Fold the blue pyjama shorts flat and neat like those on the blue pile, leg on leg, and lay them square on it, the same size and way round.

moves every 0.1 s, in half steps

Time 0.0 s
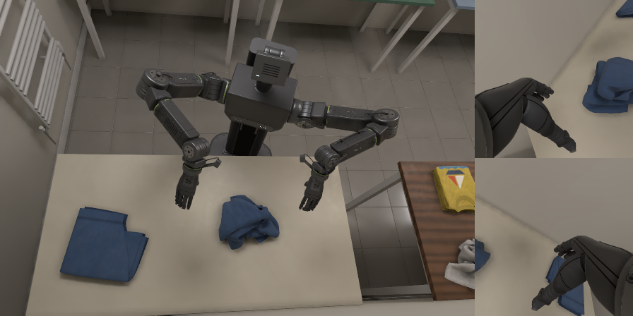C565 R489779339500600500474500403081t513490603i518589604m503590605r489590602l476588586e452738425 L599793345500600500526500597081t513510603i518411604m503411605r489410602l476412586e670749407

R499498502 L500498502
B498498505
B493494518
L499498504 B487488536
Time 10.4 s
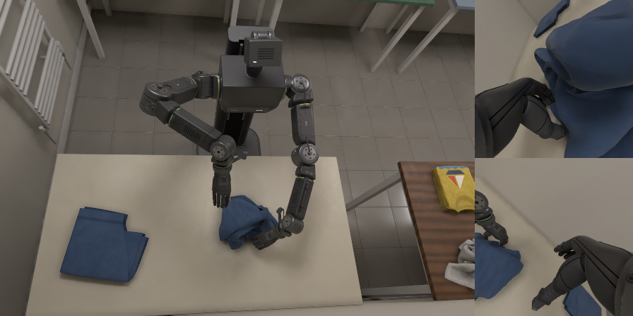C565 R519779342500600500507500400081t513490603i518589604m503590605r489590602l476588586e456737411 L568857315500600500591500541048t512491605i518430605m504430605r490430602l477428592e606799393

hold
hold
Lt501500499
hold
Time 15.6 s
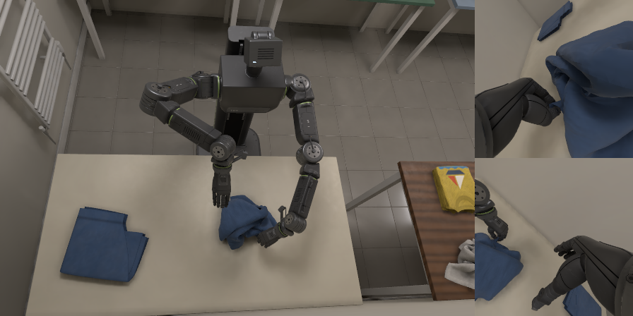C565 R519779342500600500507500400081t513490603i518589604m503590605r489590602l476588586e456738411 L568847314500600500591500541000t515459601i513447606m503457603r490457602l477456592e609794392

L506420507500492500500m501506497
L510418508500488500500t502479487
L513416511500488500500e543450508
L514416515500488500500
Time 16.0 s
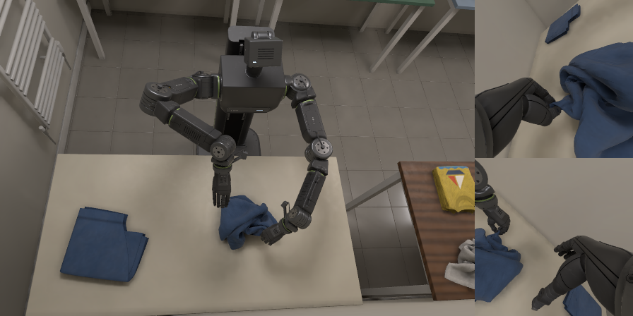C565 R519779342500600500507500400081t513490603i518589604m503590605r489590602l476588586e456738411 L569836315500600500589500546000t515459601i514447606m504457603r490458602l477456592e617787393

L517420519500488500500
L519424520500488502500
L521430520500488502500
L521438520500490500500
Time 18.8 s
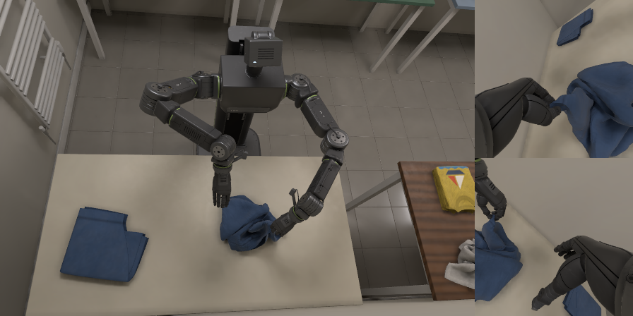C565 R519779342500600500507500400081t513490603i518589604m503590605r489590602l476588586e456737411 L575815320500600500583500556000t515459601i514447606m504457603r490458602l477456592e629775397

R500470502e501472498 L500468502e496466499
R499460502e501462498 L500458502e495460497
R501448504e503452497 L500448502e495452497
R501438504e503446497 L501438504e495446497
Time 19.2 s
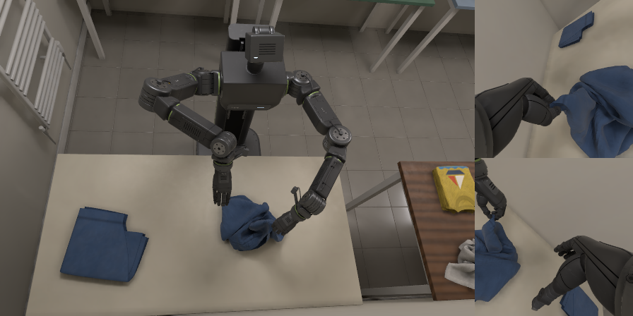C565 R519772342500600500507500400081t513490603i518589604m503590605r489590602l476588586e456731411 L575808320500600500583500556000t515459601i514447606m504457603r490458602l477456592e629768397

R501434504e503444497 L499434504e496444499
R500434502e503444497 L499434504e496444499
R500440502e503446497 L501438504e495446497
R500442502e503446497 L500440502e495446497
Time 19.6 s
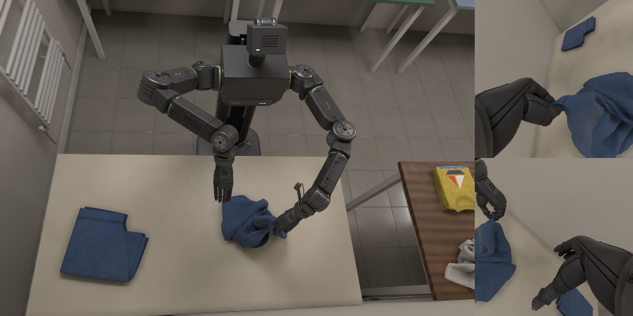C565 R519762342500600500507500400081t513490603i518589604m503590605r489590602l476588586e456722411 L575799320500600500583500556000t515459601i514447606m504457603r490458602l477456592e629759397

R500444502e503446497 L500442502e495446497
R500446502e501446498 L500444502e495448497
R501444504e501446498 L499444504e496448499
R499446504e501448496 L499446504e496448499
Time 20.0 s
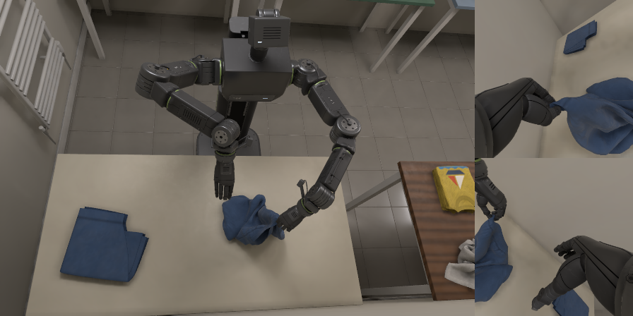C565 R519752342500600500507500400081t513490603i518589604m503590605r489590602l476588586e456713412 L575789320500600500583500556000t515459601i514447606m504457603r490458602l477456592e629750397

R499444504e501448496 L501442504e496446499
R500442502e503446497 L501440504e495446497
R500444502e503446497 L501442504e495448497
R500446502e503448497 L500446502e495448497
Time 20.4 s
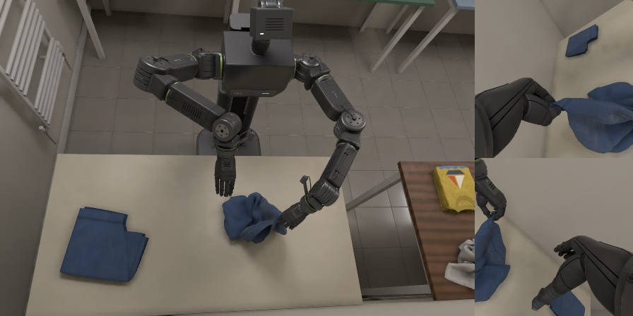C565 R519743342500600500507500400081t513490603i518589604m503590605r489590602l476588586e456704412 L575779320500600500583500556000t515459601i514447606m504457603r490458602l477456592e629740397

R501446504e503448495 L500446502e495448497
R501444504e503446495 L500442502e495446497
R501440504e503444497 L501438504e495444497
R501444504e503446497 L501442504e495448497
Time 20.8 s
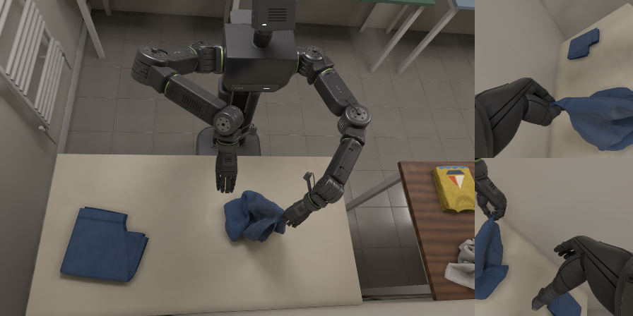C565 R519734342500600500507500400081t513490603i518589604m503590605r489590602l476588586e456695412 L575770320500600500583500556000t515459601i514447606m504457603r490458602l477456592e629731397

R501446504e503448497 L501444504e495450497
R500446502e503450495 L499446504e495450497
R499446502e503448495 L499444504e495448497
R499442502e503446495 L499442504e495446497
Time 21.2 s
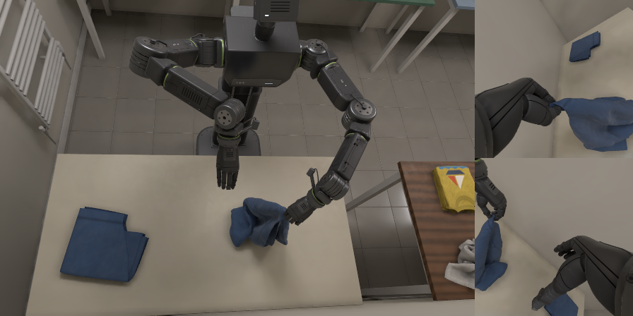C565 R519725342500600500507500400081t513490603i518589604m503590605r489590602l476588586e456686412 L575762320500600500583500556000t515459601i514447606m504457603r490458602l477456592e629722397

R499442504e503444497 L501440504e495444497
R501444504e503446497 L501442504e495446497
R501452504e503450495 L501448504e495450497
R501462504e501456494 L501460504e495458497
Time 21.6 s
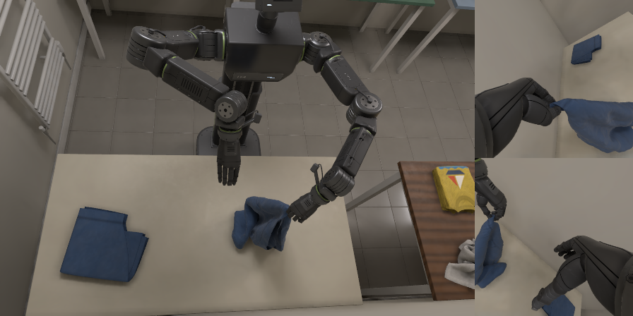C565 R519717342500600500507500400081t513490603i518589604m503590605r489590602l476588586e456677412 L575753320500600500583500556000t515459601i514447606m504457603r490458602l477456592e629713397

R501474504e501468494 L501472504e495472497
hold
hold
hold
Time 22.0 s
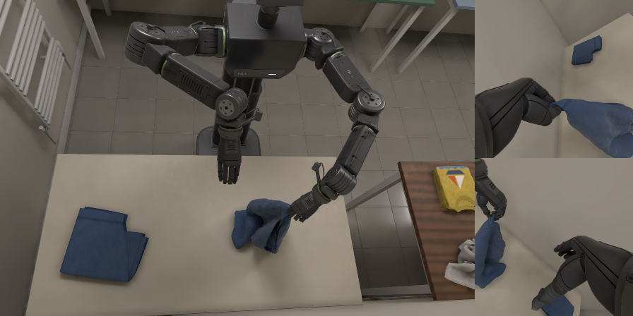C565 R519715342500600500507500400081t513490603i518589604m503590605r489590602l476588586e456672411 L575751320500600500583500556000t515459601i514447606m504457603r490458602l477456592e629709397

hold
hold
hold
hold
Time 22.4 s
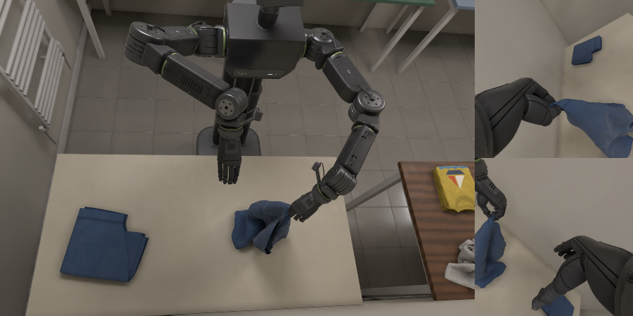C565 R519714342500600500507500400081t513490603i518589604m503590605r489590602l476588586e456672411 L575751320500600500583500556000t515459601i514447606m504457603r490458602l477456592e629709397

hold
hold
hold
hold
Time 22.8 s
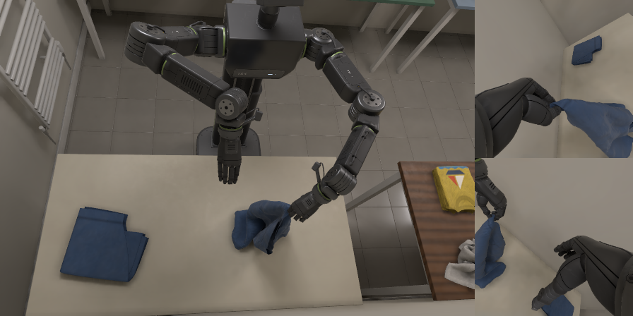C565 R519714342500600500507500400081t513490603i518589604m503590605r489590602l476588586e456672411 L575751320500600500583500556000t515459601i514447606m504457603r490458602l477456592e629709397

hold
hold
hold
hold
